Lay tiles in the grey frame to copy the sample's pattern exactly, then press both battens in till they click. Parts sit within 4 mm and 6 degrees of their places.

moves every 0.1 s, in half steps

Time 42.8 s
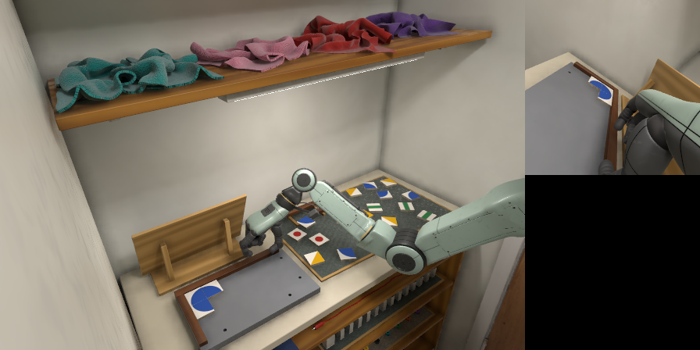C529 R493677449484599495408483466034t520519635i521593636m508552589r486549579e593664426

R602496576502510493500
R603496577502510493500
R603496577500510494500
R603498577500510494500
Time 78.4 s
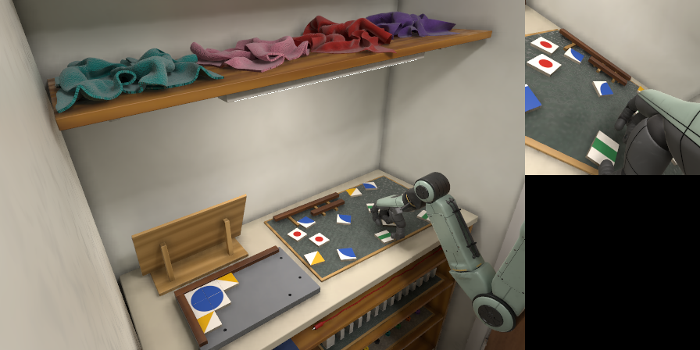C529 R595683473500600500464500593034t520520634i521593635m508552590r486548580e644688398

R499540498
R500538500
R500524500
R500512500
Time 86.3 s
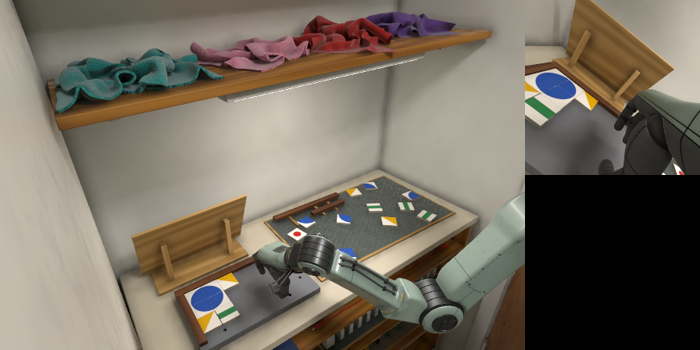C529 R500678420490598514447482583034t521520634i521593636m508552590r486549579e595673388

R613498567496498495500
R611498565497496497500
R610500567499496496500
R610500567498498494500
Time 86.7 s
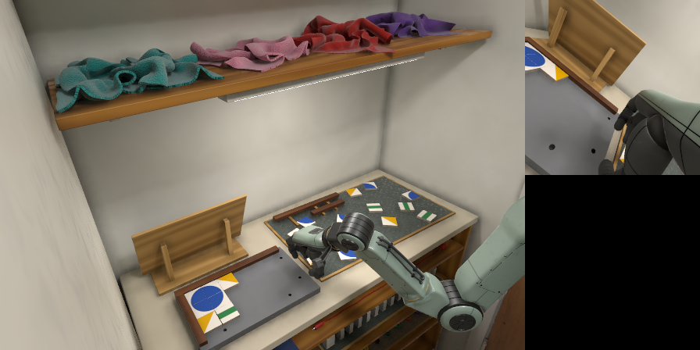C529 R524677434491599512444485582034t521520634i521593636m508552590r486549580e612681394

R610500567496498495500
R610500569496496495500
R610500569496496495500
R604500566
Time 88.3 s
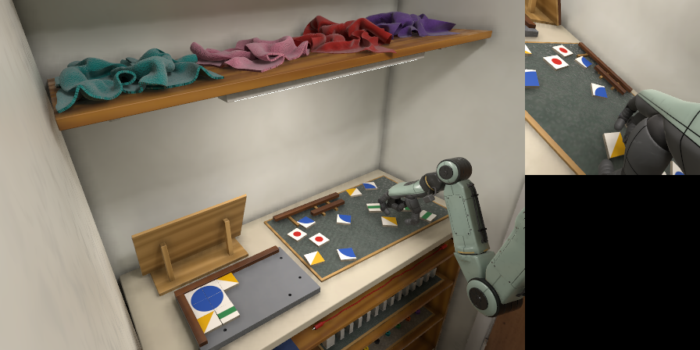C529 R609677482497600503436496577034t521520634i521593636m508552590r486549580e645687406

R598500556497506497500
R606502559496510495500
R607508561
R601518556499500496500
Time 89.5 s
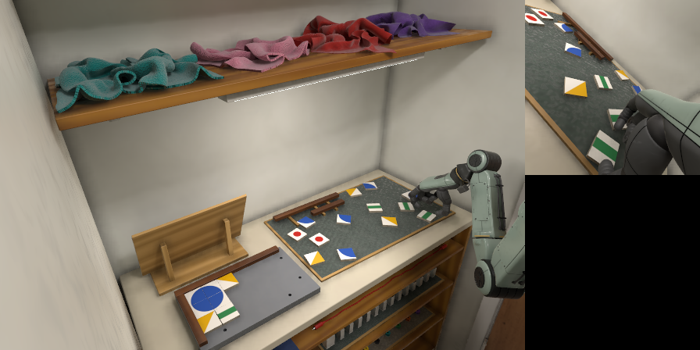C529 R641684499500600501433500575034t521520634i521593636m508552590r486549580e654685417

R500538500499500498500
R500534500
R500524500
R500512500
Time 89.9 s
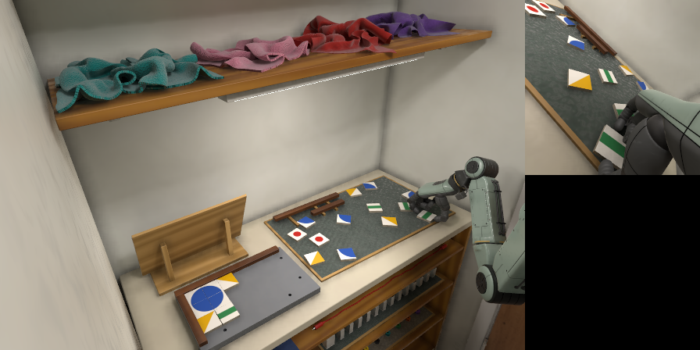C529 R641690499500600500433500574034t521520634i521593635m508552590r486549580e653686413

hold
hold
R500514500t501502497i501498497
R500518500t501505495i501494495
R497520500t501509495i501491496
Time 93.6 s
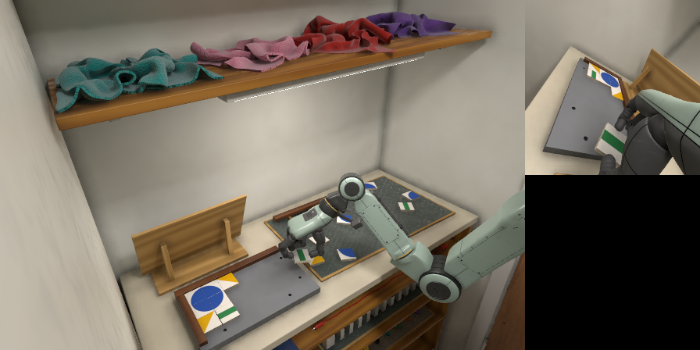C529 R517677439487599497402487483027t522525629i522588631m508553577r486551567e610677414

R391498446498474507500
R388500446498474507500
R389502448498474507500
R392504448498474507500
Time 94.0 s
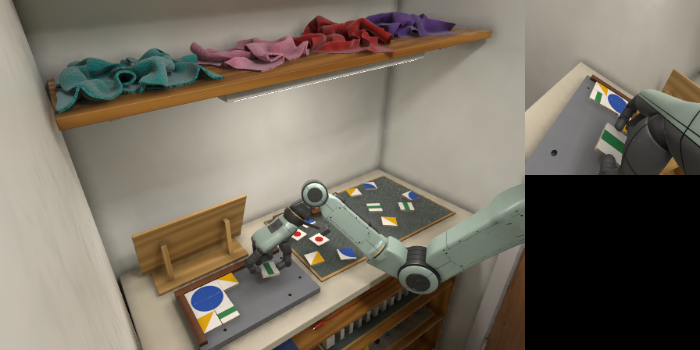C529 R492677427486599494408484464027t522525629i522588631m508553577r486551567e594669415

R399510453498476507500
R422518464498482507500
R449524478498490504500
R477518491498496504500
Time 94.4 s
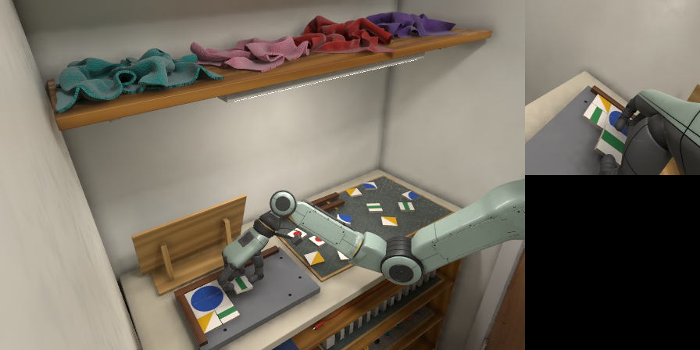C529 R475681418485598490415482451027t522525629i522588631m508553577r486551567e583660414

hold
R500500503500500503500
hold
Rt499506499i501492497m500501499r500501500
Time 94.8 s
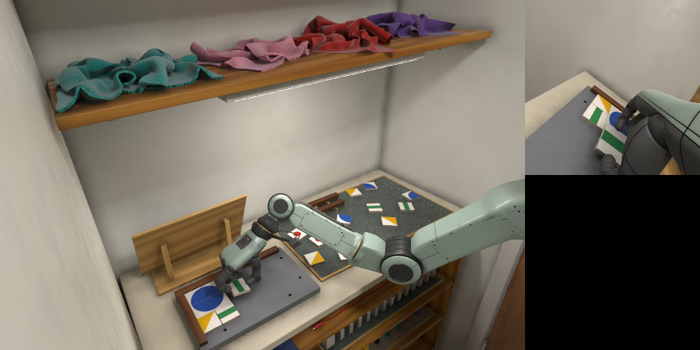C529 R474682418483598490415480451027t522525629i522588631m508553576r486551567e583660414

hold
R500504503
R500516503500498503500
R497522503501498504500
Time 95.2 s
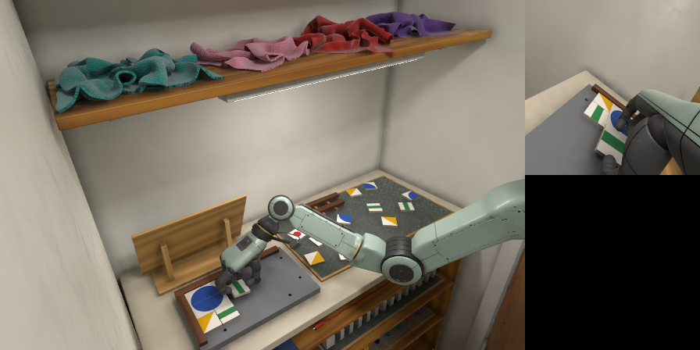C529 R474683418482598490416480450028t521524629i522587630m508554576r486552567e583660415

R497518503
R496512501
R494506502
R494502502
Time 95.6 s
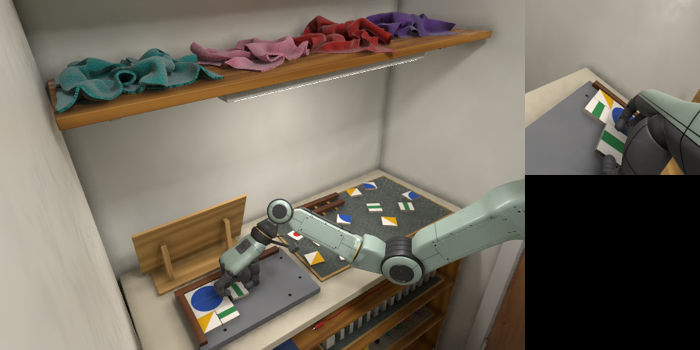C529 R472686419481598490416479450028t521524629i522587630m508554576r486552567e583660414

hold
hold
Rt500505499i501494499
R500502500t500502500i500498500
R500498500t500499500i500501500
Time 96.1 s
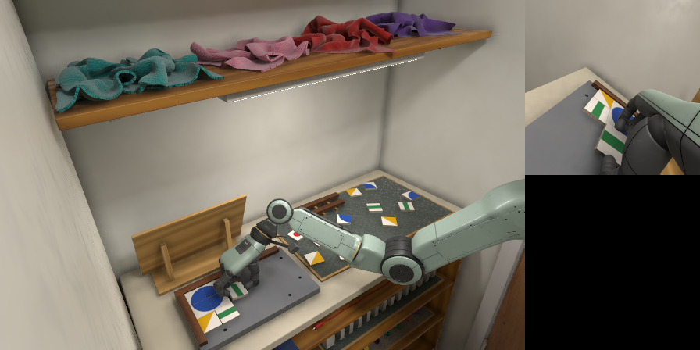C529 R472686419481598490416479450028t522524629i522588631m508554576r486552567e583660414

R500494500
R500490500500502500500t500499500
R497490500t500499500i500501500
R493494495t499497503i499503504m500499504r500499503
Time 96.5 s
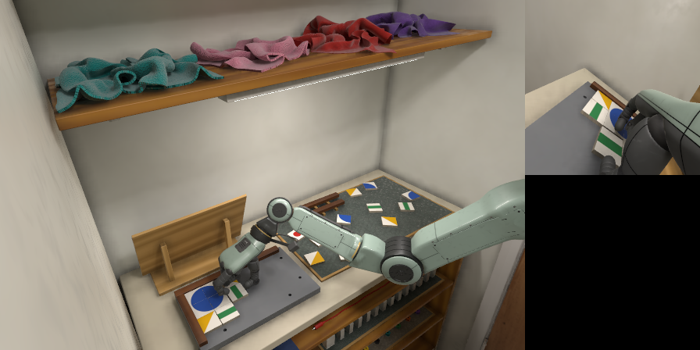C529 R472685419481598491416479451030t522523630i522589630m508554576r486552567e583660414

R489498493t498497503i499504505m500498508r500499506
R492496494t498498503m500498509r500499506
R497490497t499499502m500500507r500499506
R500474500t499499502m500500504r500498505
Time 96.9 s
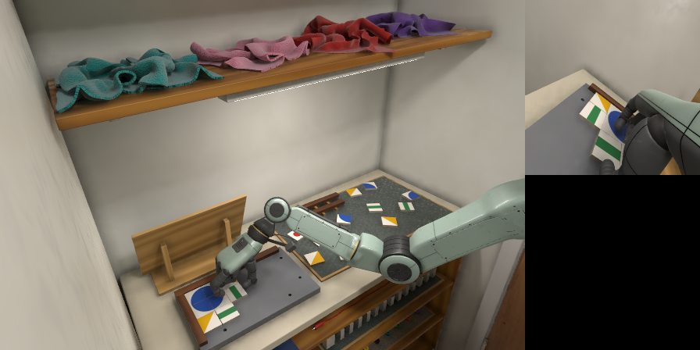C529 R470684418482598491416479451034t520520633i521593635m508552585r486550574e581659414

R501464502t500499501m500500503r500498504
R503474500499500498500t501500500m500500502r500499503
Rt501500500m500500502
hold
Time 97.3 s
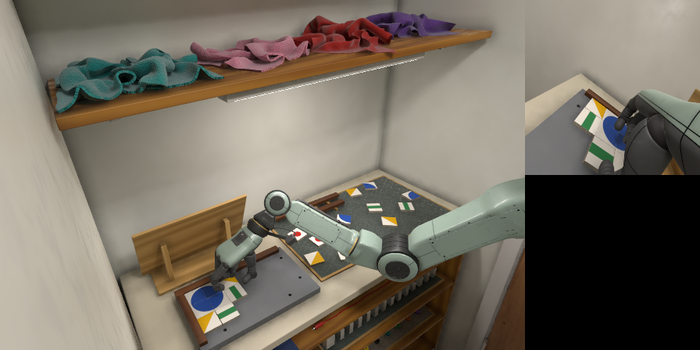C529 R471679418482598490415479451034t521519634i521593635m508552589r486549579e580658415

Rm500500501r500500501
Rm500500501
R500494500e500494500
R500484500e500484500
R500472500e500472500
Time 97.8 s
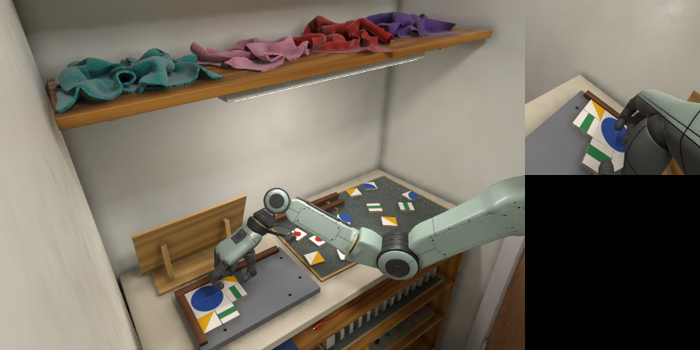C529 R471676418482598490415479451034t520519634i521593635m508552590r486549580e580656415

R501460502e500464500
R501452502e498460501
R500454500e498460501
R500460500e500462500
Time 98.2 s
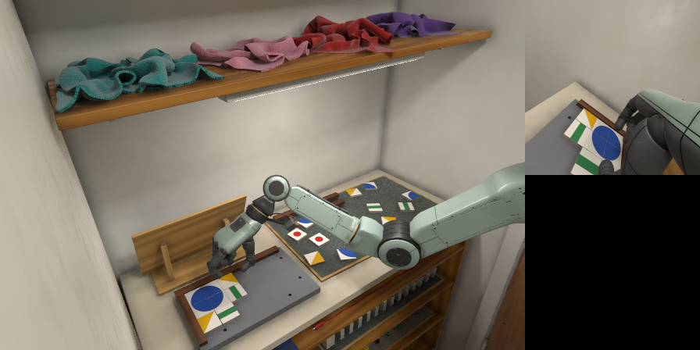C529 R471666418482598490415479451034t520519634i521593635m508552590r486549580e580647415

R500462500e502462499
R500462500e502462499
R500464500e502462499
R500462500e502462499
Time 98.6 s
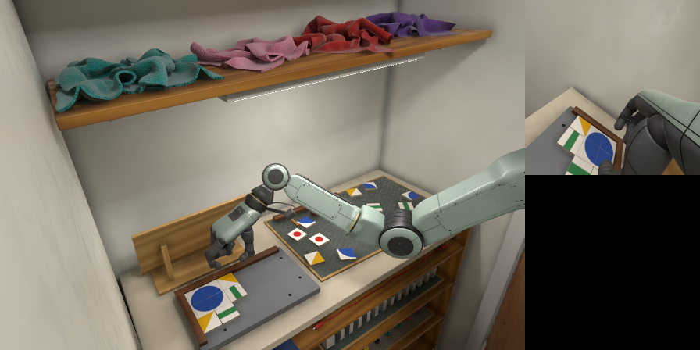C529 R471658418482598490415479451034t520519634i521593635m508552590r486549580e580639415

R500462500e502462499
R500460500e502462499
R502460499e502462499
R500460500e502462499
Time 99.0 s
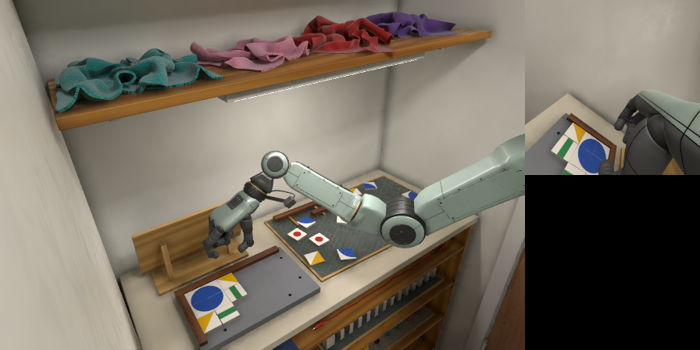C529 R471649418482598490415479451034t520519634i521593635m508552590r486549580e580630415

R500462500e500462500
R500464500e502462499
R500462500e502462499
R500462500e502462499
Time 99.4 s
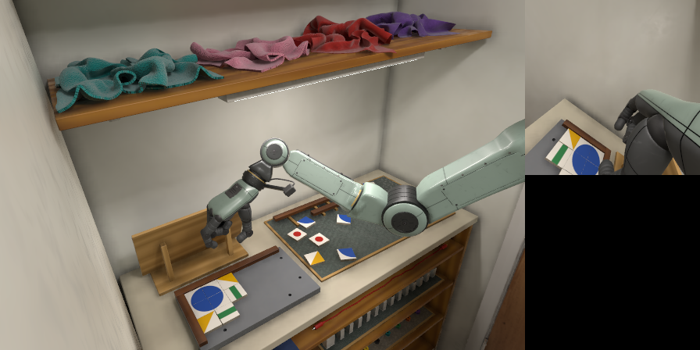C529 R471640418482598490415479451034t520519634i521593635m508552590r486549580e580621415

R500462500e502462499
R500466500e503464500
R500474500e504466499
R501486502e504480499
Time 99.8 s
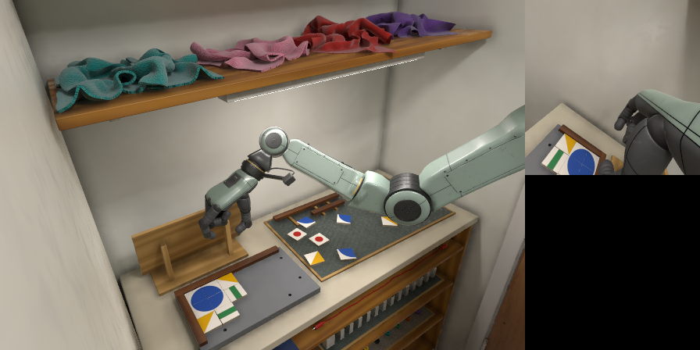C529 R471633418482598490415479451034t520519634i521593635m508552590r486549580e580613415

hold
R500500500
hold
hold
hold
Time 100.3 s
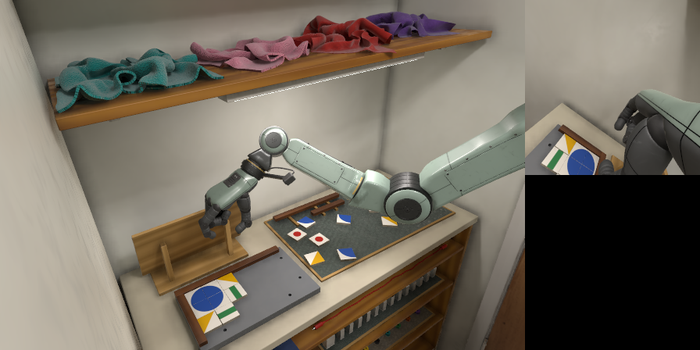C529 R471634418482598490415479451034t520519634i521593635m508552590r486549580e580612415

R523506517500504500500
R547514536502506499500
R572524557502508496500
R588528572502512496500
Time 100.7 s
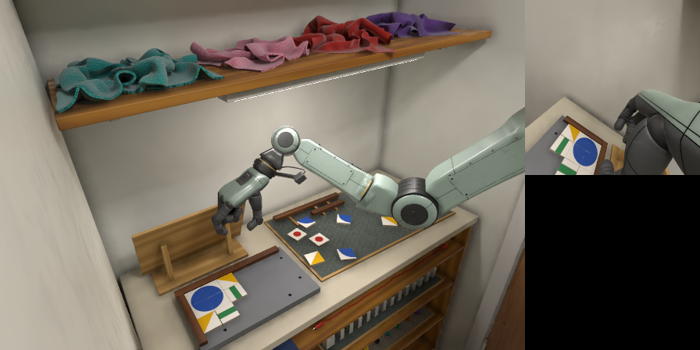C529 R478636423482598491414480453034t520519634i521593635m508552590r486549580e587618416

R596532578502512496500
R596534578502512496500
R596534578500512494500
R598534577502512493500
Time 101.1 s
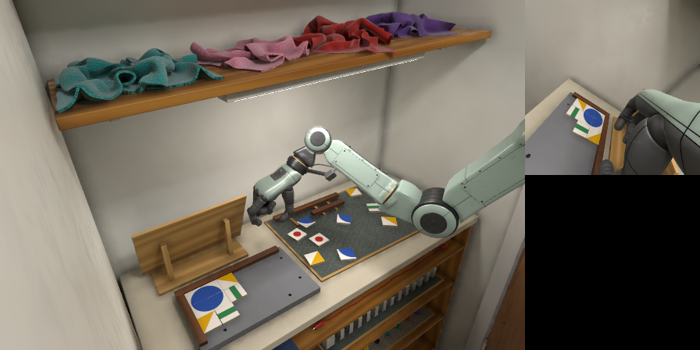C529 R499643440484598494409483462034t520519634i521593635m508552590r486549580e603627419

R596534578502512493500
R596534578502514493500
R596534578502514493500
R596534578502512493500
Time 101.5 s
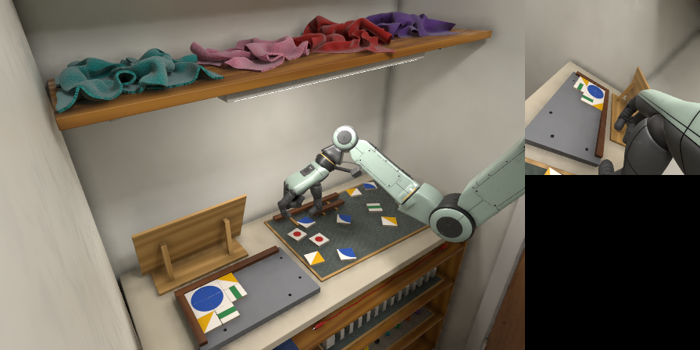C529 R524651459487599497405487472034t520519634i521593635m508552590r486549580e616633420

R596534578502512493500
R596534578502512493500
R596534578500512494500
R596534578500512494500
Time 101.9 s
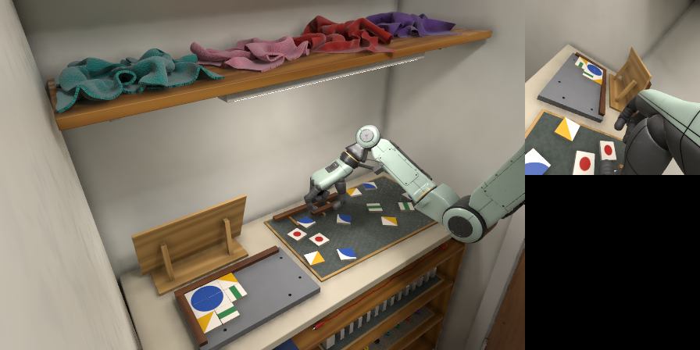C529 R546659475490600498402490481034t520519634i521593635m508552590r486549580e626635422

R597534580502514493500
R597532580502514493500
R596532578502512493500
R596534578502512493500
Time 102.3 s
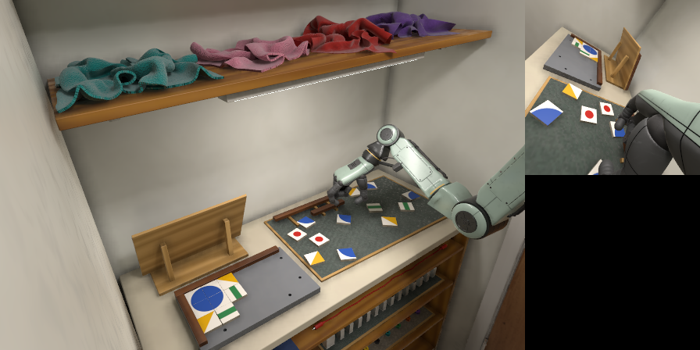C529 R568666492494600499401494491034t520519634i521593635m508552590r486549580e634636425

R596534578502512493500
R595534580502512493500
R592540577500514494500
R587546570500512494500
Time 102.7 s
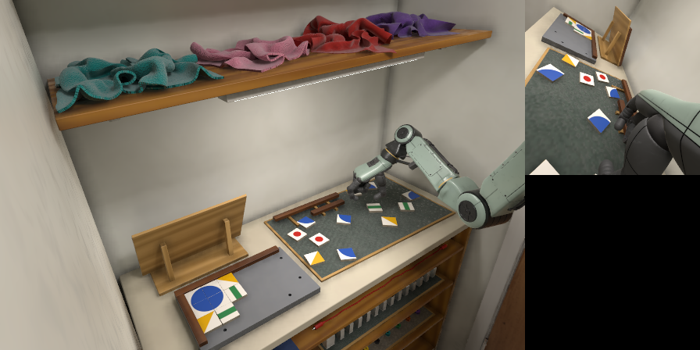C529 R589674509498600499400498501034t520519634i521593635m508552590r486549580e640634432

R563548552502508496500
R535544531502506496500
R515528511
hold
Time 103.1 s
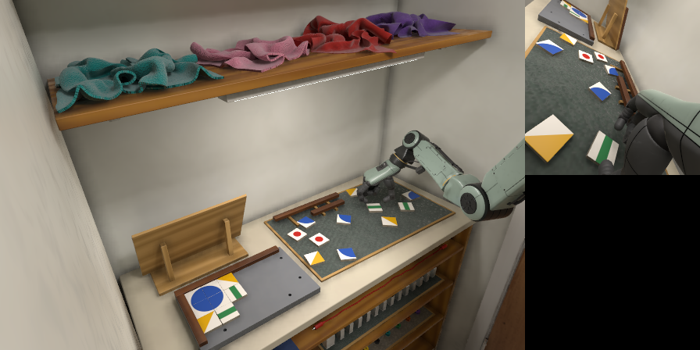C529 R599683516500600499400500505034t520519634i521593635m508552590r486549580e642632436

hold
hold
R498522501
R497542503
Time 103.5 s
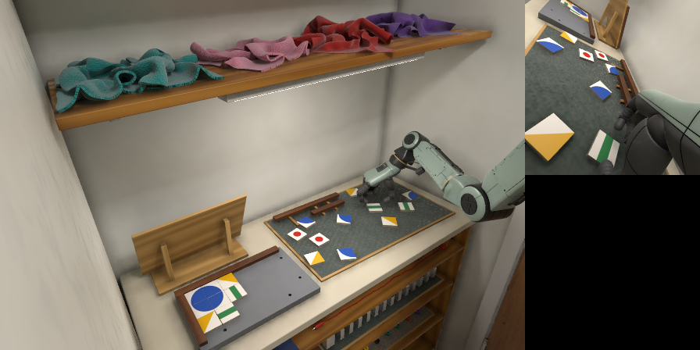C529 R599685516500600500400500505034t520519634i521593635m508552590r486549580e642632435

R497538500
R500524500
R500512500
hold
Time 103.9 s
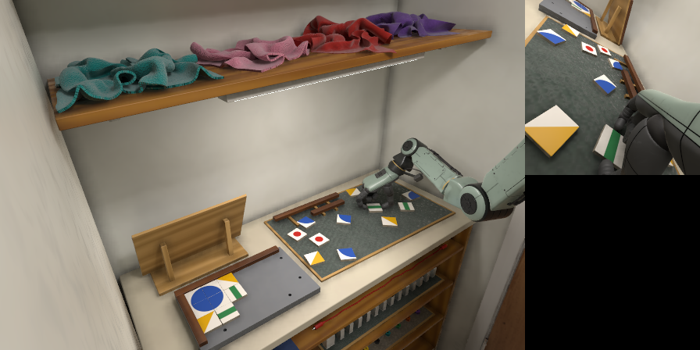C529 R599690517500600500400500505034t521520634i521593635m508552590r486549580e642632435

Ri499500501
hold
Rt501502497i500498497
R502512499t501506495i501494496
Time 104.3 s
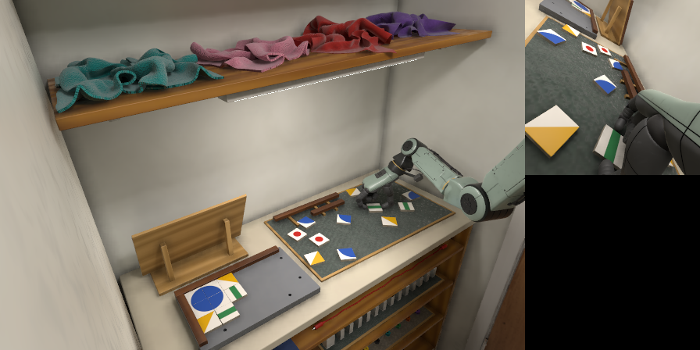C529 R599690516500600500400500505034t521520633i521593634m508552590r486549580e642632435

R502516499500500500500t502509495i502491496
R502514499t501510497i502490498
R503514497t500499502i500498500m500500499r500500499
Rt499501502i500496500m500500496r500500497
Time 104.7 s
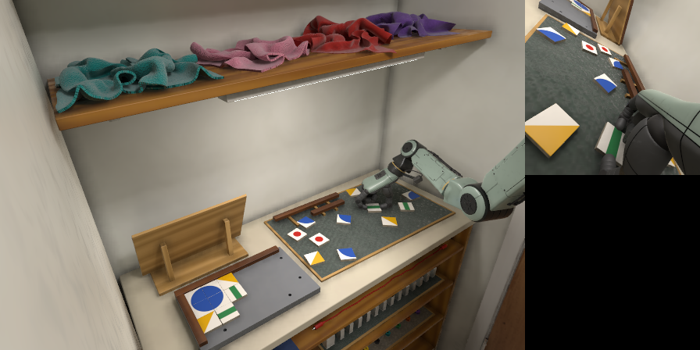C529 R598692517499600501400499505027t522525629i522589630m508552590r486549580e642632435

Rt500503502i501494500r500500496
R503514497t500503501m500500496
Rt500505497i501491498m500500496r500500497
R503510497m500500496r500500497
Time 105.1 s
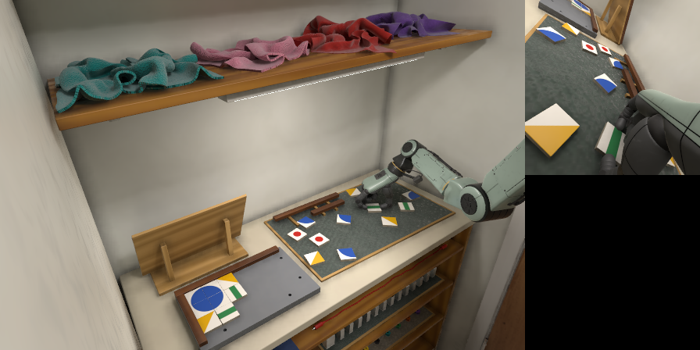C529 R598692517500600501400500505027t522526630i522590630m508552584r486549575e642632435

R503502497
R505490496m500500496r500501497
R503472497
R493444495500498500500t501506499m500500496r500501497
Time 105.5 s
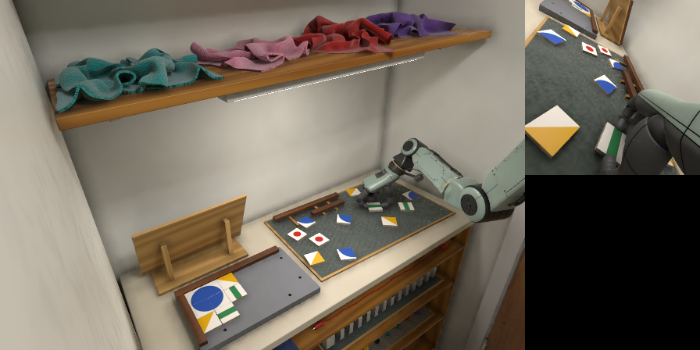C529 R599689516500600500400500505027t522525629i522588630m508553579r486550572e642633435

R480430486
R447444463500492503500m500501498r500501497
R417468440500488506500
R400486430498486504500
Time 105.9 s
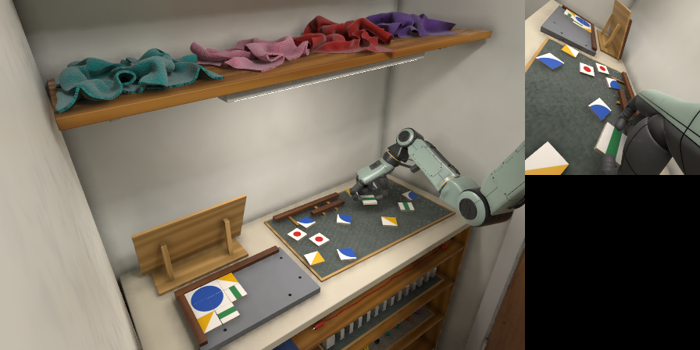C529 R588677509498600501400498500027t522525629i522588630m508553577r486551568e639634431

R398496427498486504500m500501499r500501499
R399500428500486506500
R402500429498486507500
R399500428498486507500
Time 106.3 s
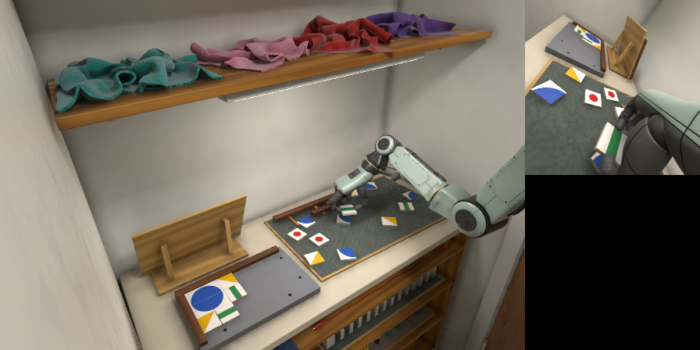C529 R565677493495600500401495489027t522525629i522588630m508554576r486552568e633636425

R399500428498486507500
R399500428498486507500
R399500428498484507500
R398500430498486507500
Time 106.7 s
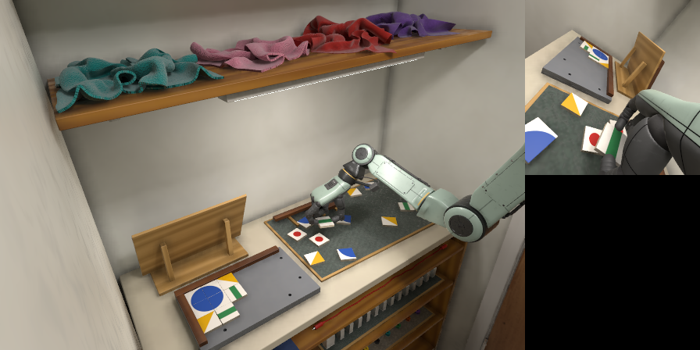C529 R544677479492600498403492479027t522525629i522588630m508554576r486552568e625635422

R398500430498486507500
R399498428498486507500
R399498428498486507500
R399500428498486507500
